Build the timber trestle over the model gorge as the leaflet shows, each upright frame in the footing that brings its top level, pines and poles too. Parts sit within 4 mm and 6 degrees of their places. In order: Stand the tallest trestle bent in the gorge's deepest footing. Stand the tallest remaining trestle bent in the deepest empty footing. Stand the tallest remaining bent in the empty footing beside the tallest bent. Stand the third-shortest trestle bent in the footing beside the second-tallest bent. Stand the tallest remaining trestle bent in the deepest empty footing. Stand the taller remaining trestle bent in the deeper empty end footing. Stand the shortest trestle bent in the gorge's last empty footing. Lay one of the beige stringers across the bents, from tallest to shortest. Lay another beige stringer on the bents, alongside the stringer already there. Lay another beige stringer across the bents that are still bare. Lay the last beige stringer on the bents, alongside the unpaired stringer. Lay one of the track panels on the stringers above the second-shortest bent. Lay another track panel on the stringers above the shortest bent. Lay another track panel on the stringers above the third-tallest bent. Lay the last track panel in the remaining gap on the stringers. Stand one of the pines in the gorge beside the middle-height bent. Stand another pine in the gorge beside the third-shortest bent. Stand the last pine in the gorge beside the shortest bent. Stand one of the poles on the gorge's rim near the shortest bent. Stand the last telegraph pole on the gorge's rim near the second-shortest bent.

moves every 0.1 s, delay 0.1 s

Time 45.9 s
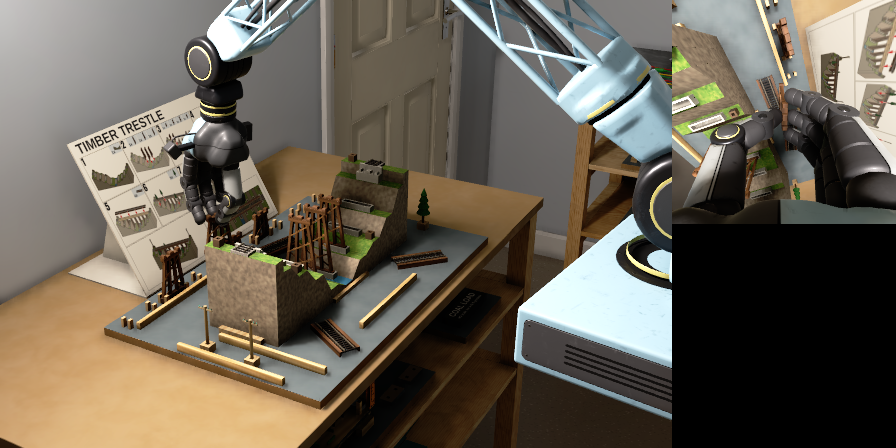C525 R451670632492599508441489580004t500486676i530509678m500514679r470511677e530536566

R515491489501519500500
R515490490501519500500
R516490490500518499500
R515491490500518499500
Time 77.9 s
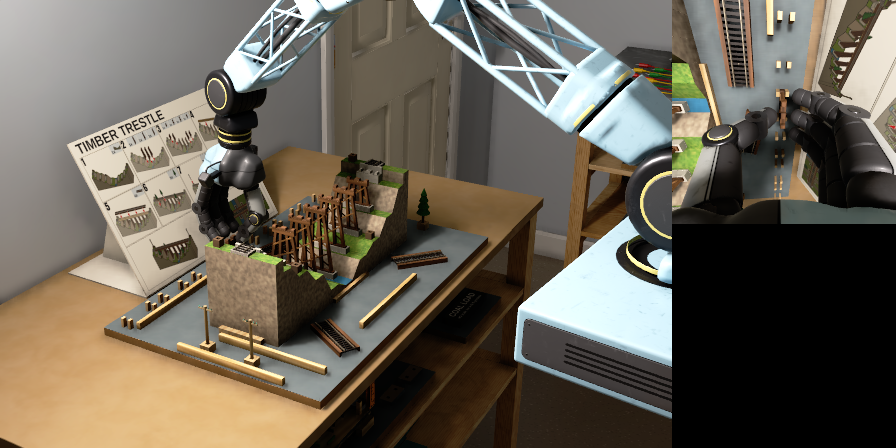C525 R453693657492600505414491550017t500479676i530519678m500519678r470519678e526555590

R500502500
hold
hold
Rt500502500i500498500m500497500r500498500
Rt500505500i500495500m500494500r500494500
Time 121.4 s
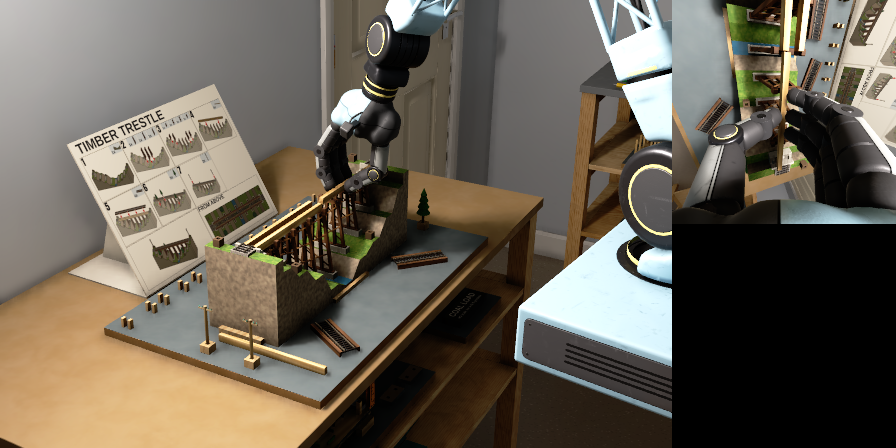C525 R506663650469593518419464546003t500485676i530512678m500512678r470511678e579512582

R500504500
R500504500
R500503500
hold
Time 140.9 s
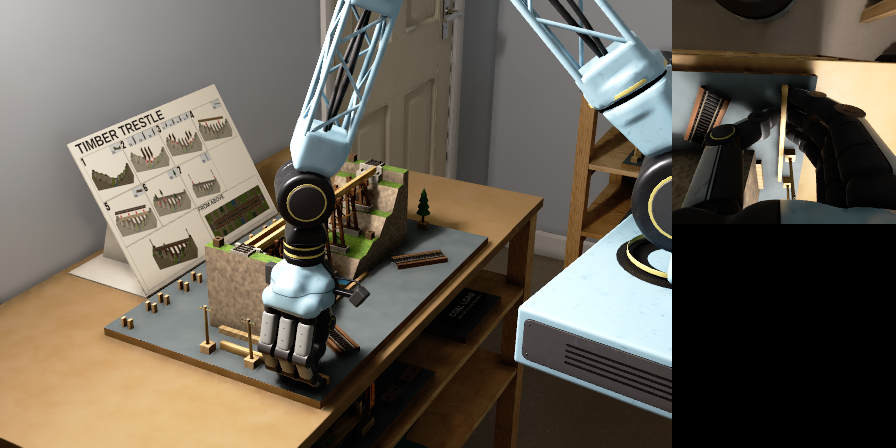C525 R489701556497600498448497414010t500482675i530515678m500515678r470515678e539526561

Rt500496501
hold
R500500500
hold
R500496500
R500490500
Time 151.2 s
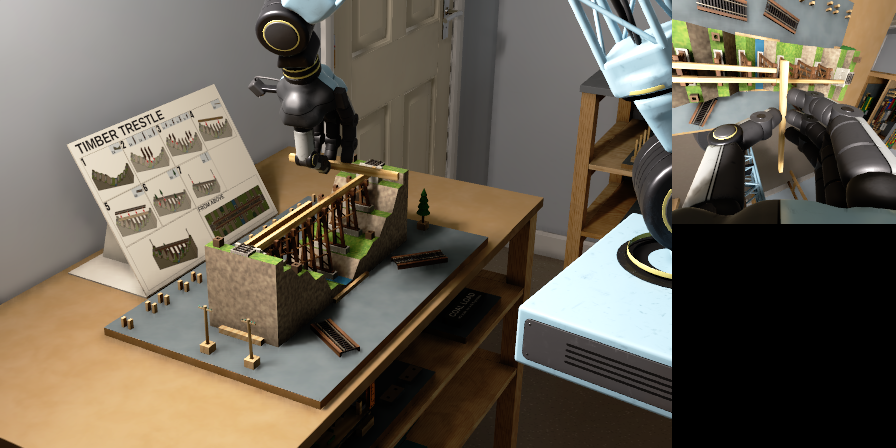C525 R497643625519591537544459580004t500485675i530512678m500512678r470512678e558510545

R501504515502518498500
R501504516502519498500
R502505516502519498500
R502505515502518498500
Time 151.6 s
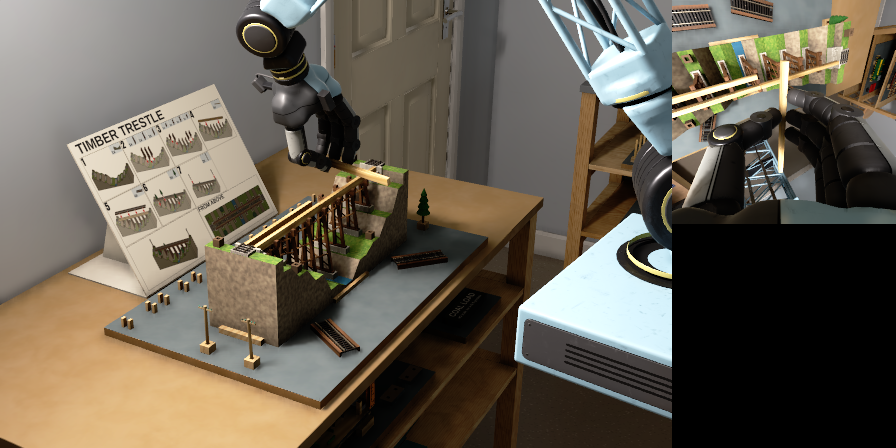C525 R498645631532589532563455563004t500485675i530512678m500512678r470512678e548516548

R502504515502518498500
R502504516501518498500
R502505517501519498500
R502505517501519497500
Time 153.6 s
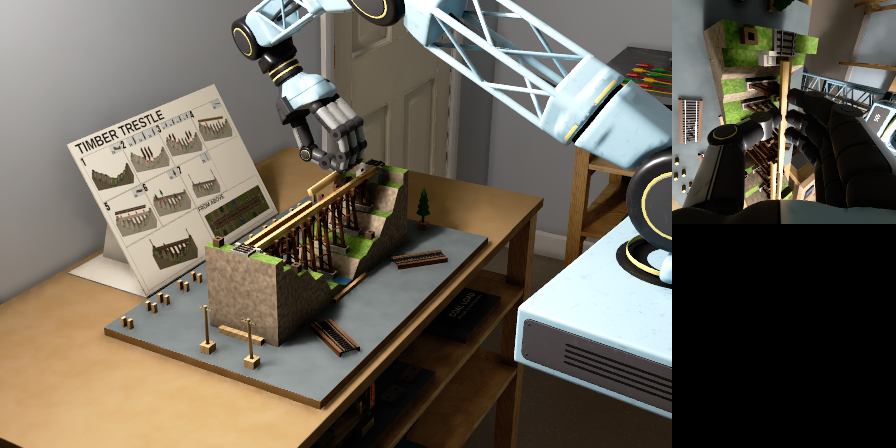C525 R504661664552580470569440461004t500485675i530512678m500512678r470512678e522563593

hold
R500502500498501498500
R500504501497501496500
R499506501
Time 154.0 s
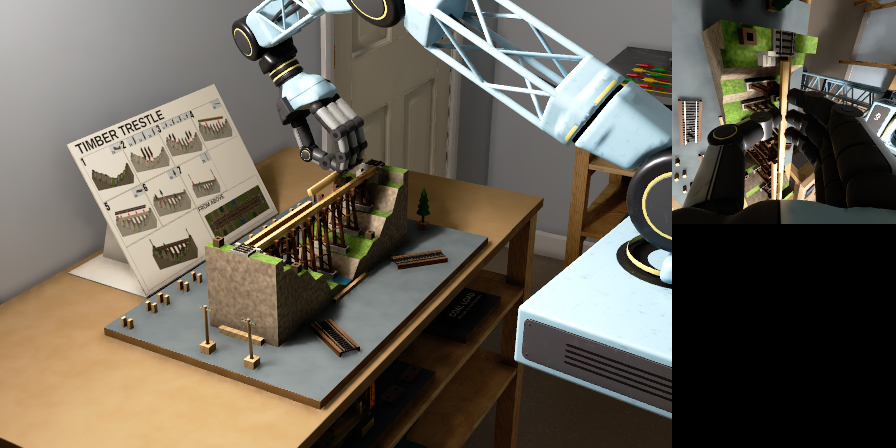C525 R504661664553579469568439460004t500485675i530512678m500512678r470512678e522565593

R499505500499500499500
R501503499
hold
R500501500
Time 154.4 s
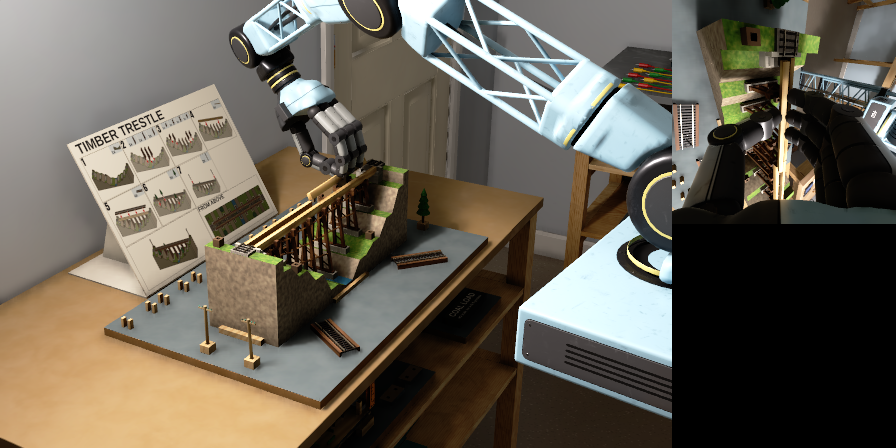C525 R504663664555577467566436461004t500485675i530512678m500512678r470512678e521568595

hold
hold
R500501500
R500502500
R500503500
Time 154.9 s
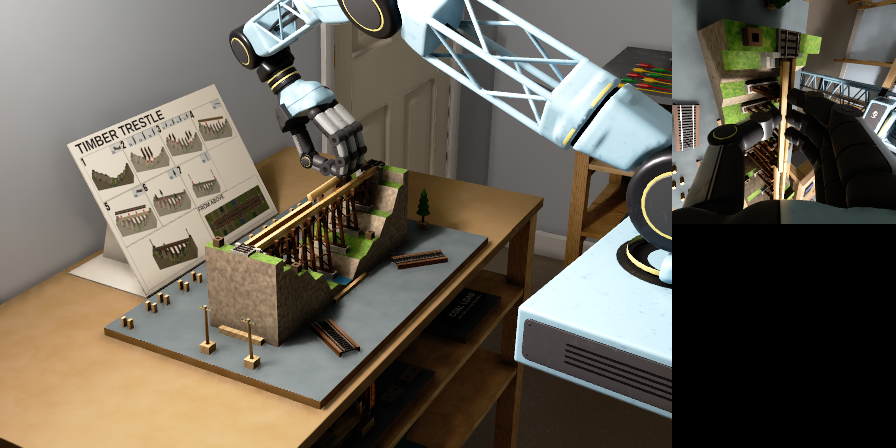C525 R504663664555577467566436461004t500485675i530512678m500512678r470512678e521568595

R500503500
R500503500
R501503500
R501502500
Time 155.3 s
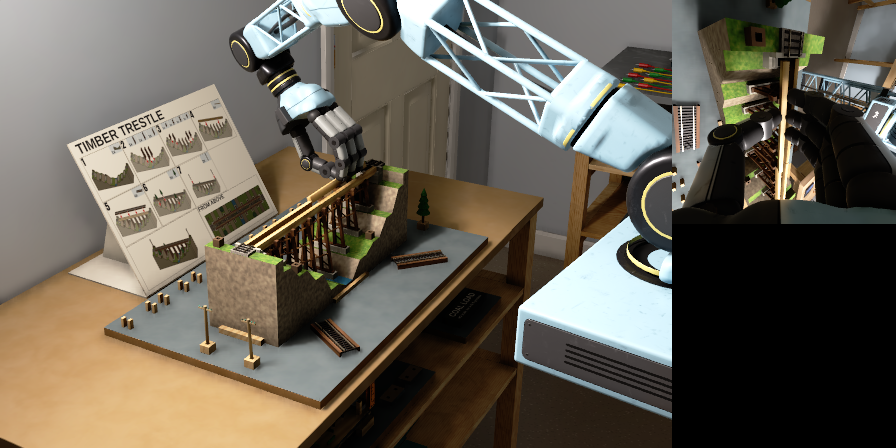C525 R504665664555577467566436461004t500485675i530512678m500512678r470512678e521569595

R500501500
hold
hold
Rt500505498i500498499m500498499
Rt500502500i500499500m500499500r500499500
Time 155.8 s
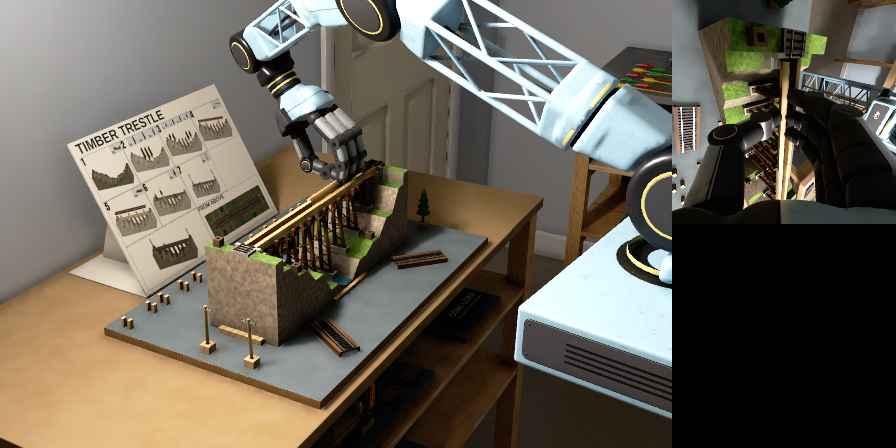C525 R504666664555577467566436461004t500485675i530512678m500512678r470512678e521569595

Rt500499500i500501500m500501500r500501500
hold
Rt500499500i500501500m500501500r500501500
Rt500499500i500501500m500501500r500501500
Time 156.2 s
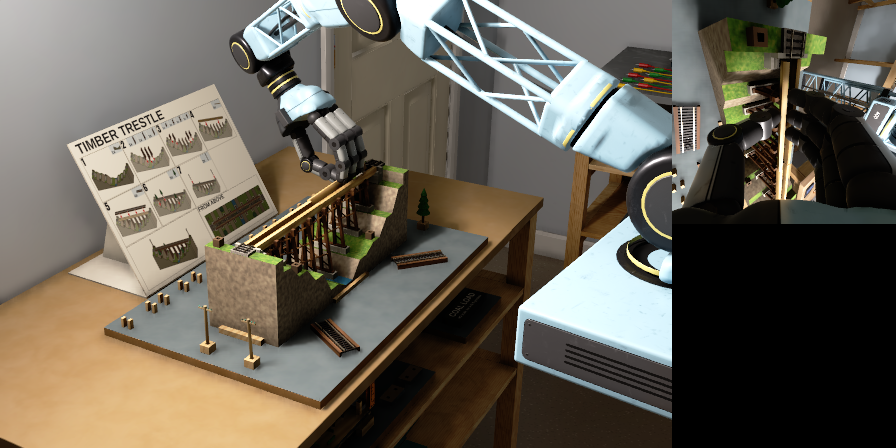C525 R504666664555577467566436461006t500484676i530513678m500513678r470513679e521569595

Rt500497500i500503500m500503500r500503500
Rt500493500i500507500m500507500r500508500
Rt500495500
Rr500505500
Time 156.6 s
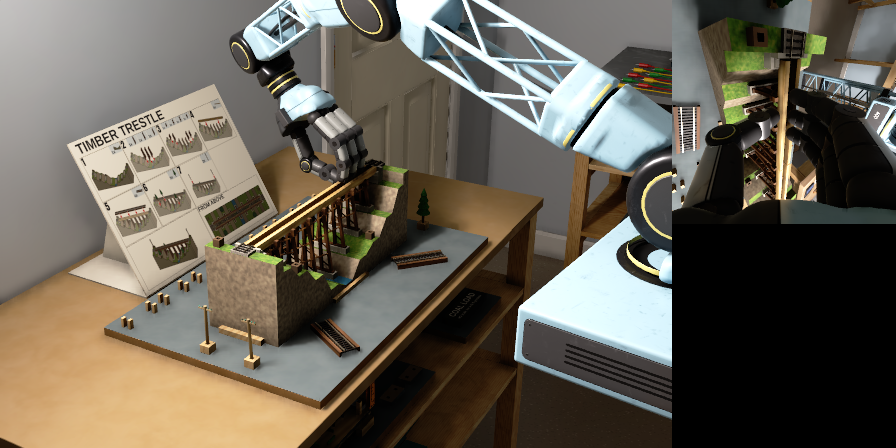C525 R504666664555577467566436461011t500481676i530516678m500516678r470516679e521569595

hold
Rt500499500
R500499500
R500496500
R500494500
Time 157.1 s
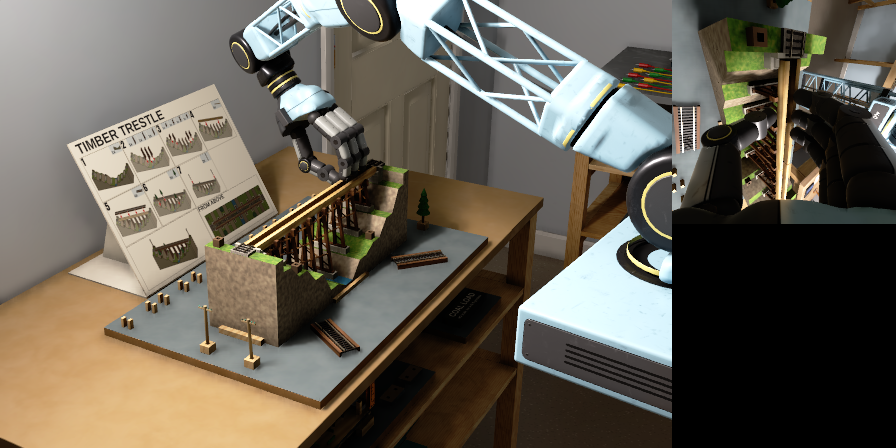C525 R504665664555577467566436461020t500477676i530520678m500520678r470521679e521569595

hold
R501499500
hold
hold
R500499499
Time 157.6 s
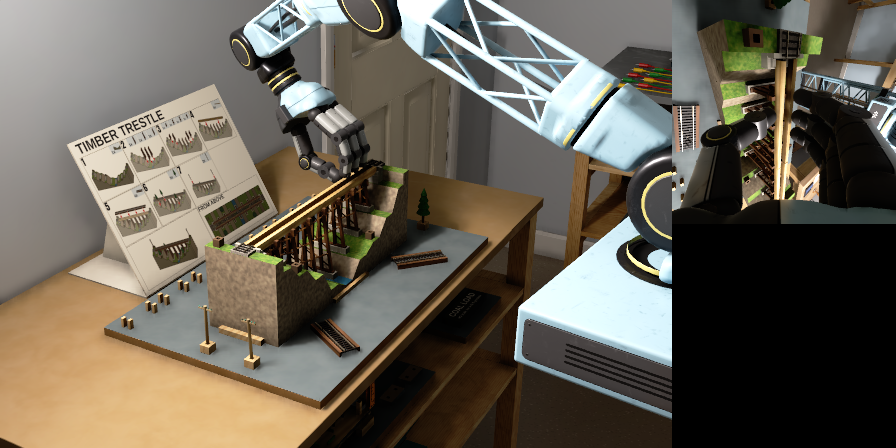C525 R504664664555577467566436461020t500477676i530520678m500520678r470521679e521569595

R500498499
R499495500
R499491501
R499487501500501501500
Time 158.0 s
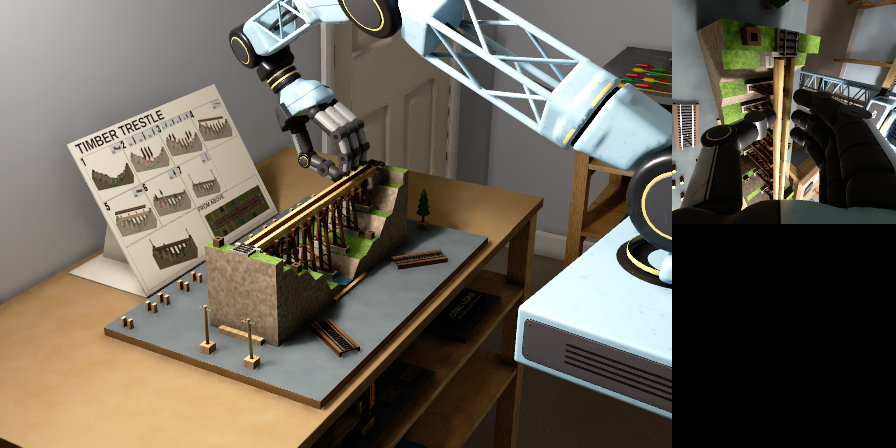C525 R504662664555577467566436461020t500477676i530520678m500520678r470521679e521568595

R502484500
R511483496502505504500
R520486492505509507500
R529490490507512509500
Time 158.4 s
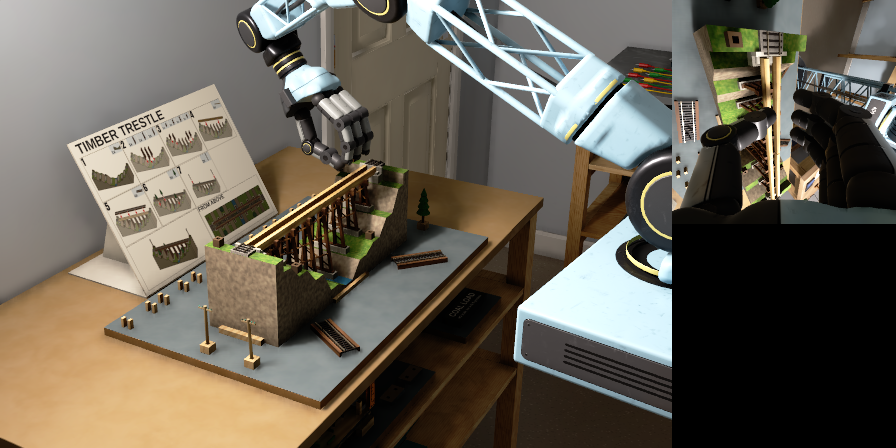C525 R506656663550580466567440456020t500477676i530520678m500520678r470521679e523562593

R531497489508513510500
R530501488508513510500
R530502488509513509500
R529503489510513508500
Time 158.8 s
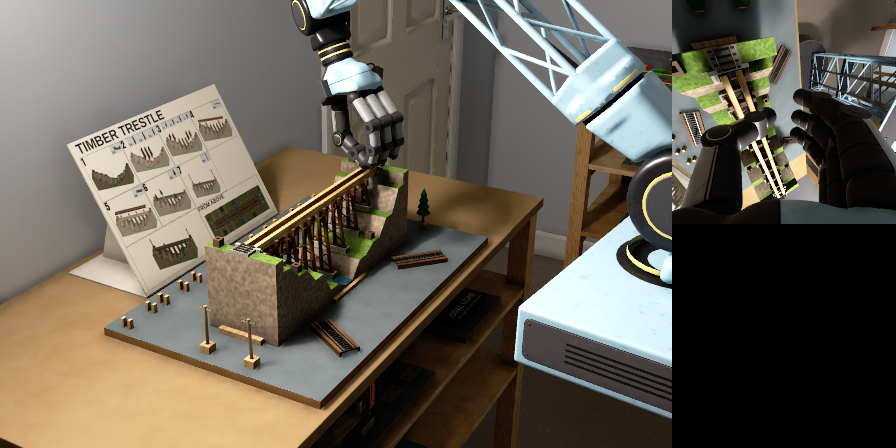C525 R519656659531590468564456437020t500477676i530520678m500520678r470521679e533543586

R527505489510513508500
R525509489510514508500
R523513490511514507500
R521518491511513506500
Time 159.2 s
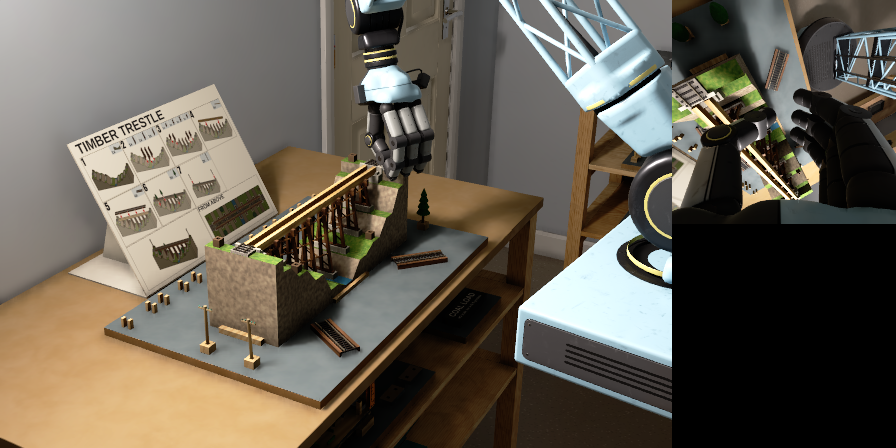C525 R530659654513596477553474420020t500477676i530520678m500520678r470521679e543530578

R518523491512512506500
R515528492512513506500
R512531493512513505500e494500489
R509538495509509503500e486509497
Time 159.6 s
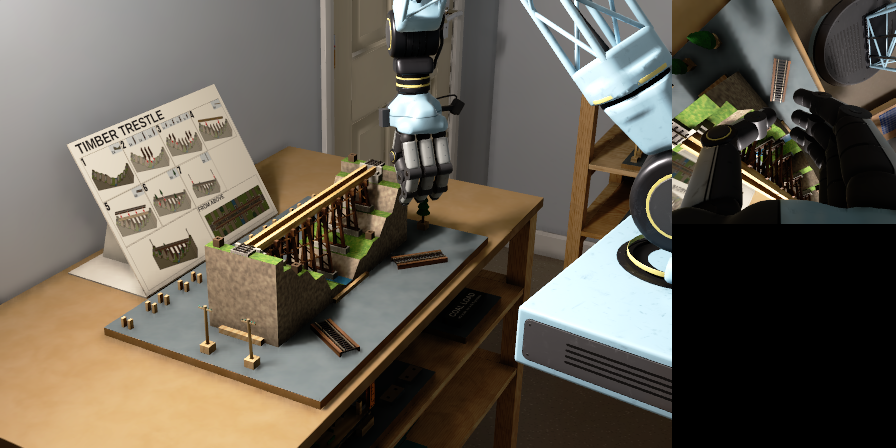C525 R537670651501600493537493408020t500477676i530520678m500520678r470521679e548523573

R505543496506505501500
R504541499
R502535500
R500528499
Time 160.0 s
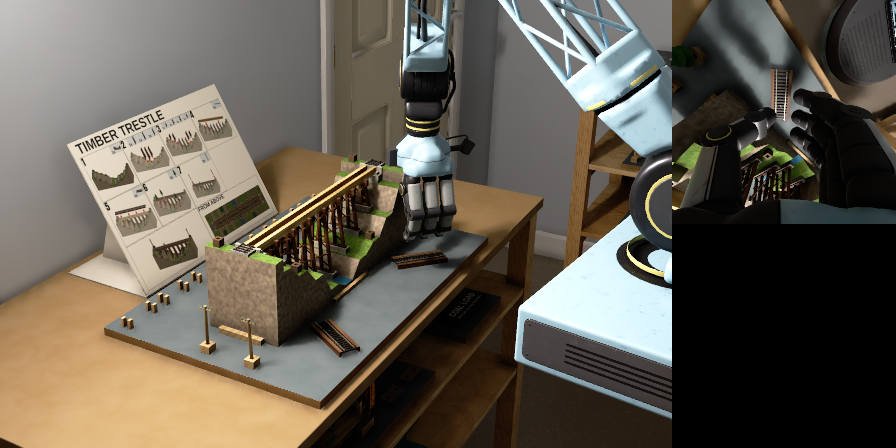C525 R540688650500600500531500405020t500477676i530520678m500520678r470521679e542529575

R499522500
R500512500
hold
hold
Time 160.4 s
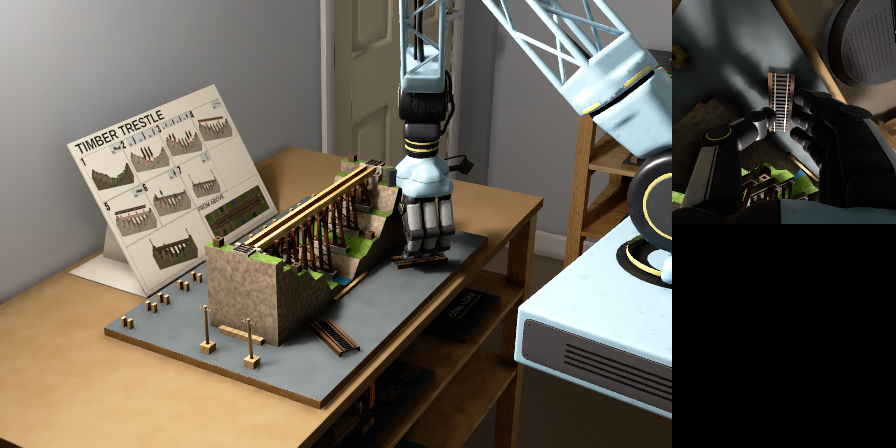C525 R539696650500600500531500405020t500477676i530520678m500520678r470521679e539534581

hold
R501502501
R503504502501501501500
R502505502
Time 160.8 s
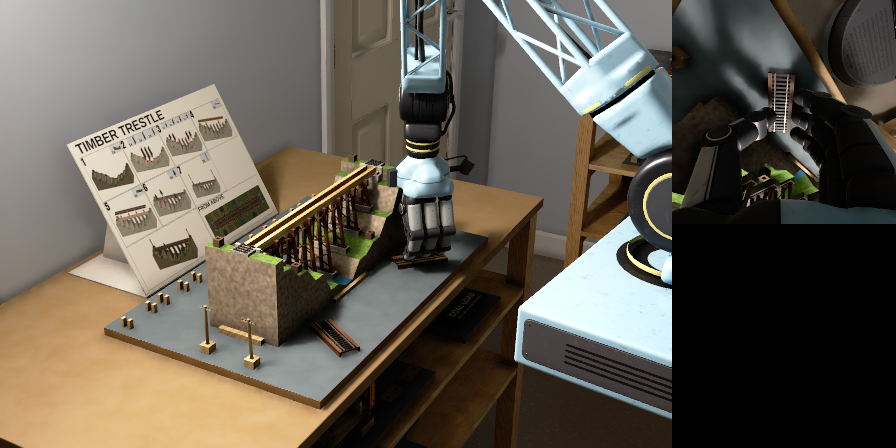C525 R540696651499600500531500405020t500477676i530520678m500520678r470521679e539534581

R501506501500500500500
R500506501
R500505500
R500502500
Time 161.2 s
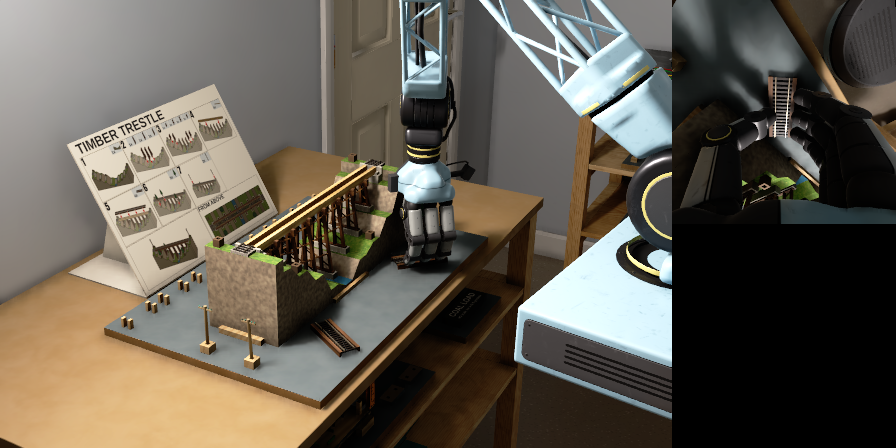C525 R540699651499600500530501405020t500477676i530520678m500520678r470521679e539536583

hold
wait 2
Rt500504500i500496500m500496500r500495500
Rt500505500i500495500m500495500r500494500
Rt500505500i500495500m500495500r500494500
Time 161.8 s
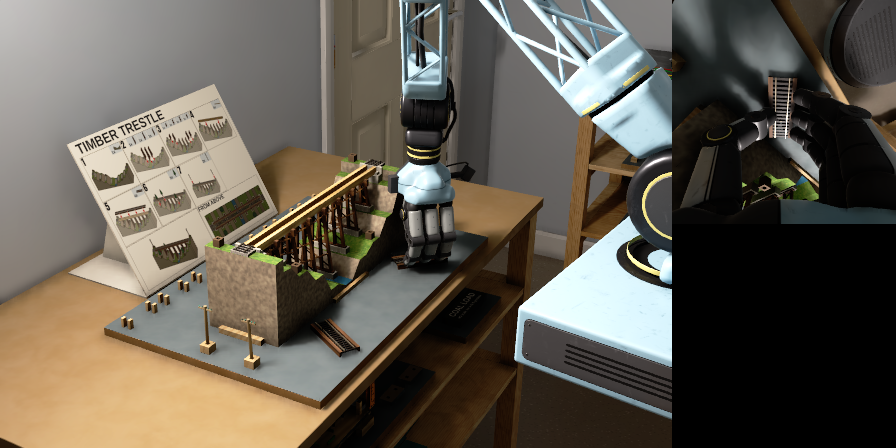C525 R540699651499600501530501405017t500478676i530519678m500519678r470519679e539536583

Rt500505500i500495500m500495500r500493499
Rt500501500i500499500m500499500r500493500
Rt500504498i500498499m500498499r500497498
Rt500505498r500497498
Ri500498499m500498499
R500497500
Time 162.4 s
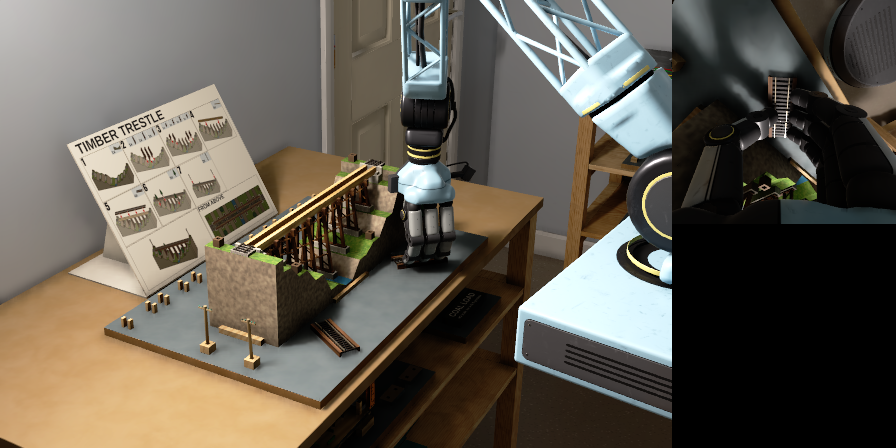C525 R540699651499600500531501405013t500480676i530516678m500516678r470516679e539536583

R500491500
R501483500
R501476500
R500470499
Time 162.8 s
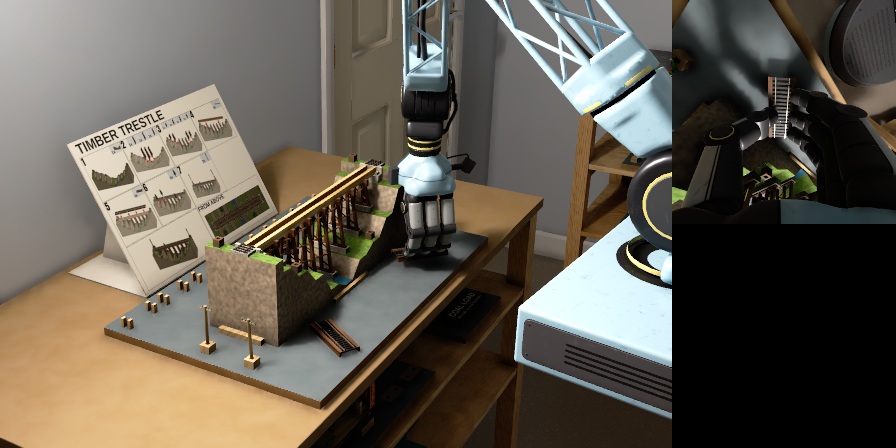C525 R540694651499600501530501405013t500480677i530516678m500516678r470516679e540534581

R499465499
R499460500500498500500
R497456502500493499500
R494457504499488499500
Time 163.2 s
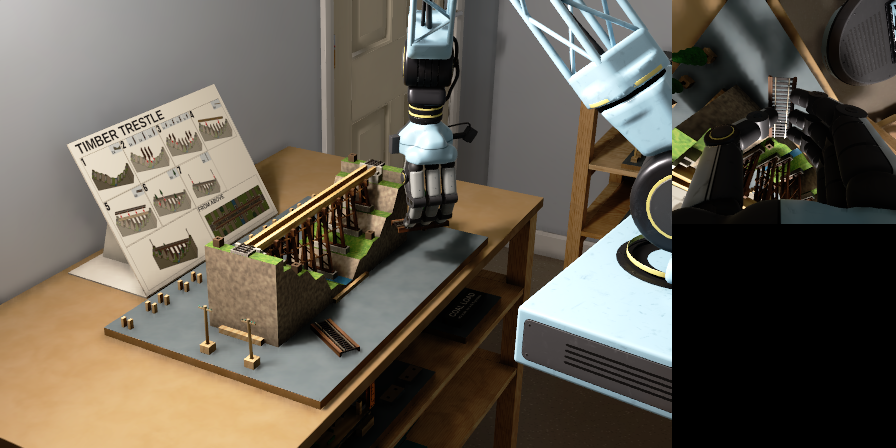C525 R540677651498600501533501406013t500480677i530516678m500516678r470516679e545526572

R490462505499485499500
R486467508500484500500
R482472509500483500500
R477479511500482500500
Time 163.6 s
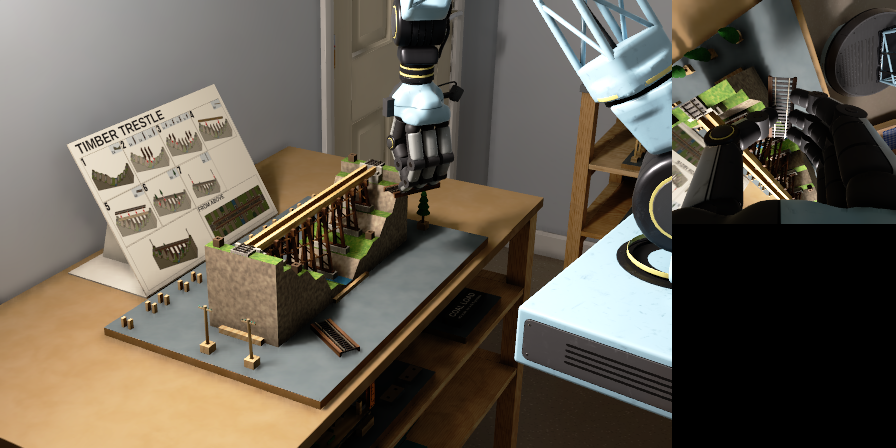C525 R535661653499600501553501415013t500480677i530516678m500516678r470516679e551519566

R474486514500482500500
R472491516500483500500
R470495517499483500500
R469498517500484500500
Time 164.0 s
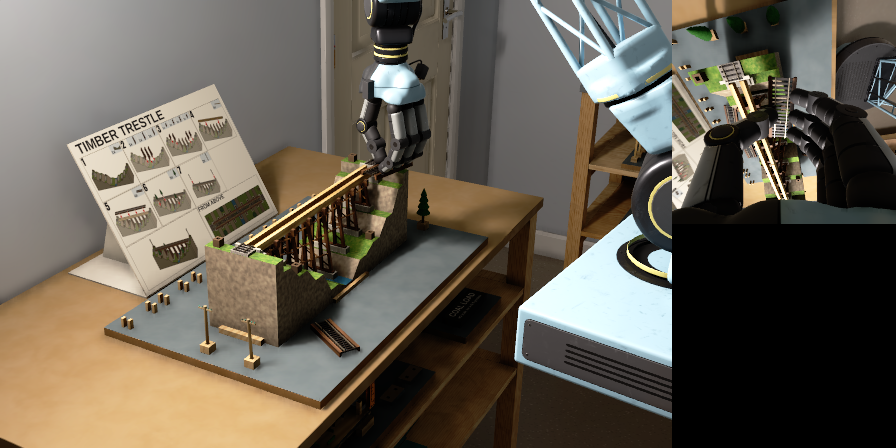C525 R524655659499600500574501432013t500480677i530516678m500516678r470516679e550520567

R471501516500486500500
R477505511500489501500
R487511507500493501500
R494511503
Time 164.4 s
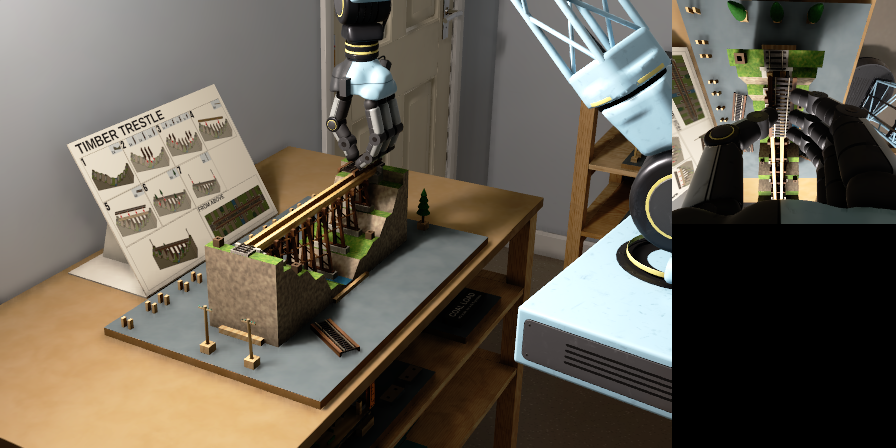C525 R512657665500600500585500448013t500480677i530516678m500516678r470516679e545525573

R498506501501499501500
hold
R501499500
hold
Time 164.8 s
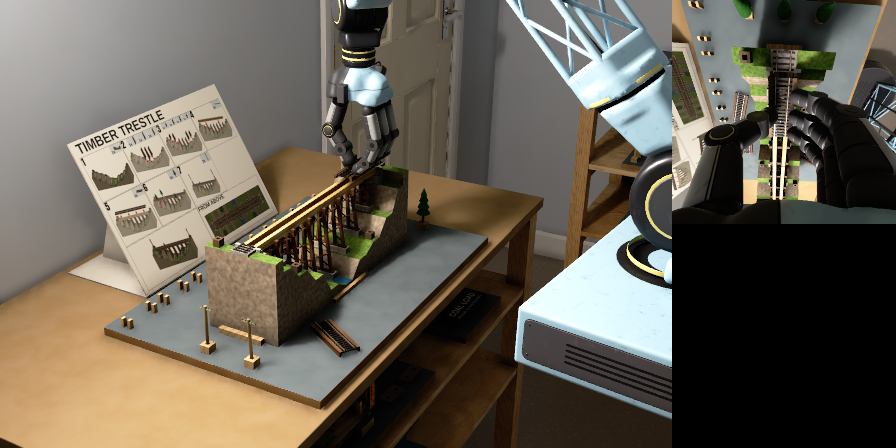C525 R511659666499600500586501450013t500480677i530516678m500516678r470516679e544527574

hold
R501500501
R501502501
R501504501
R501504500
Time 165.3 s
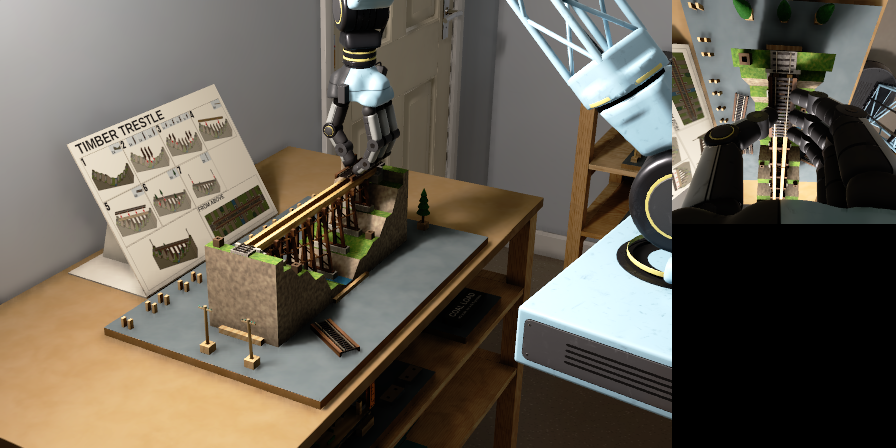C525 R512659666499600500586501450013t500480677i530516678m500516678r470516679e544527575

R501504501
R501504501
R500503501500499500500
R500502500
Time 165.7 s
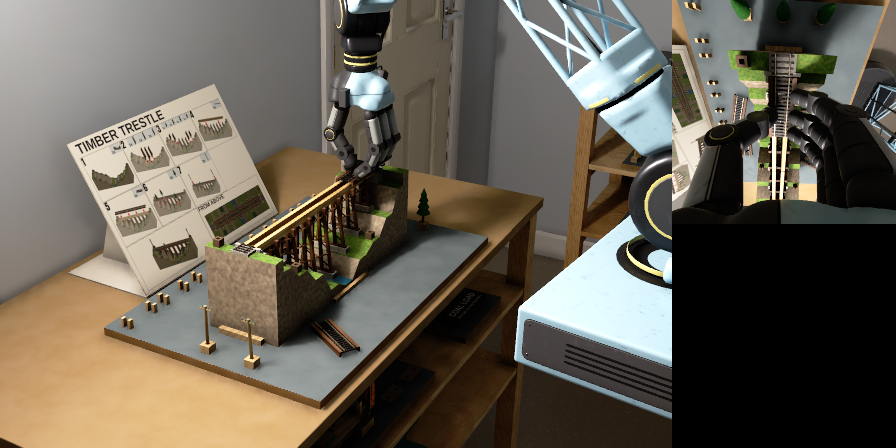C525 R512661666499600500586501450013t500480677i530516678m500516678r470516679e544528575

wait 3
Ri500498499m500498499r500497499
Rt500502498i500501499m500501499r500500499
Rt500499499i500503499m500503499r500503499
Rt500497500i500504500m500504500r500504500
Rt500497500r500504500
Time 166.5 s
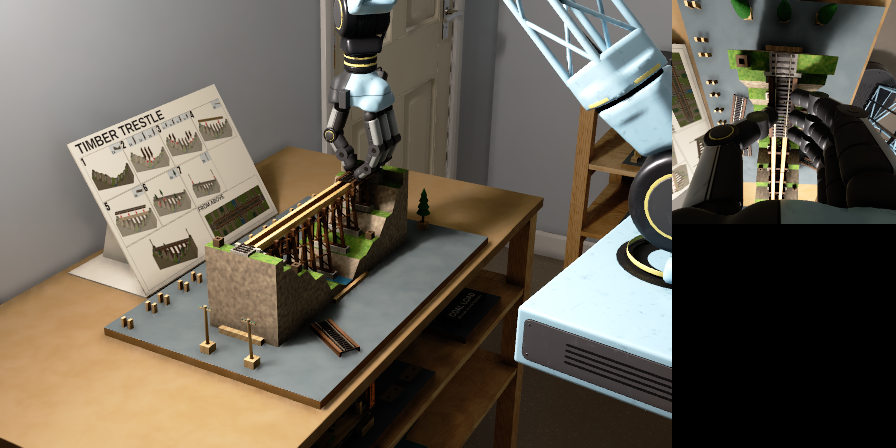C525 R512662666499600500587501450014t500480676i530517678m500517678r470517678e544528576

hold
hold
hold
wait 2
R500495500
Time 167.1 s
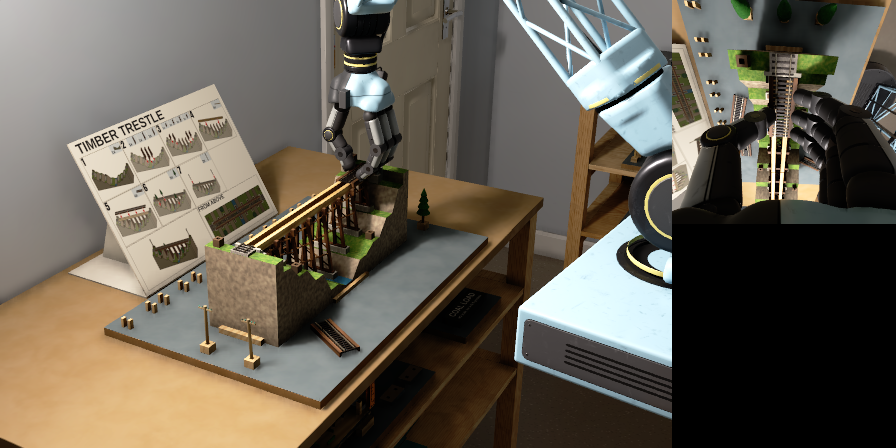C525 R512662666499600500587501450020t500477676i530520678m500520678r470521678e544528576

R500489500
R500482496500499500500
R499478491500496500500
R498481482500493500500
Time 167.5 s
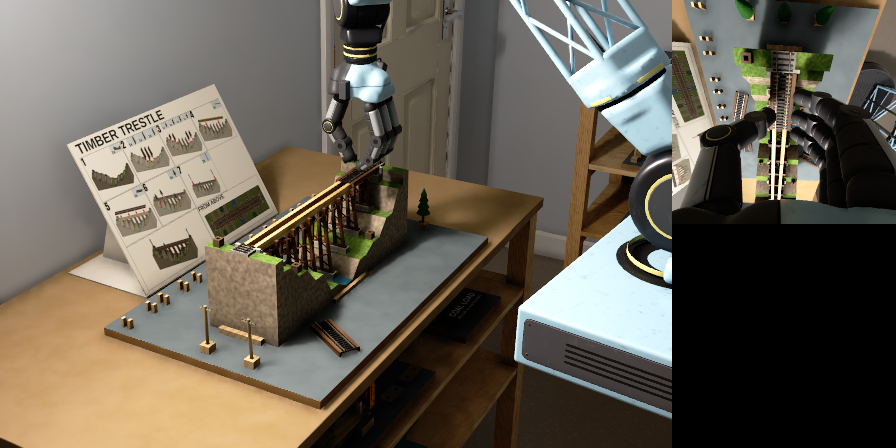C525 R512656665499600500587501452020t500477676i530520678m500520678r470521678e545526574

R497490470500491500500
R495502459500489500500
R494511453500487499500
R493516451500486499500
